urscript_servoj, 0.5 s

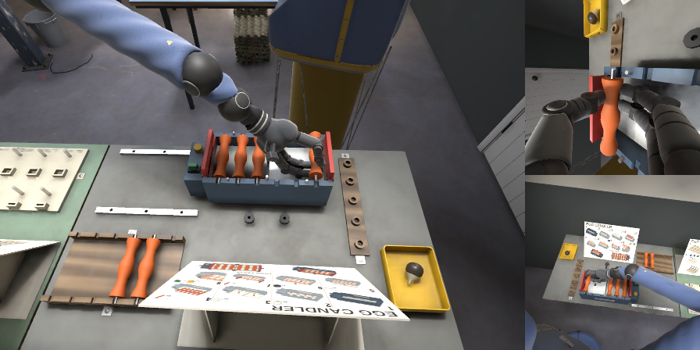R joints 91 43 -106 128 -31 5 -112, 553 75 953, -10 74 -66, 18 -64 -74, 19, tips 0 -21 176, 15 21 178, -15 19 177. Torso joints 690. Base. Camera 1013 112 1570, -52 -20 -83, -34 94 -2
servoj([1.5885, 0.7576, -1.8491, 2.2274, -0.5406, 0.0814, -1.9532])
rq_move(224)
set_thumb([0.000, -0.021, 0.176])
set_index([0.015, 0.021, 0.178])
set_middle([-0.015, 0.019, 0.177])
set_torso([0.690])
set_base([0.000, 0.000, 0.0000])

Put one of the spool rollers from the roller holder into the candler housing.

servoj([1.5456, 0.7508, -1.8632, 2.2107, -0.5266, 0.0618, -1.9931])
rq_move(249)
set_thumb([0.000, 0.005, 0.163])
set_index([0.015, -0.001, 0.169])
set_middle([-0.015, -0.002, 0.169])
set_torso([0.696])
set_base([0.000, 0.000, -0.0001])
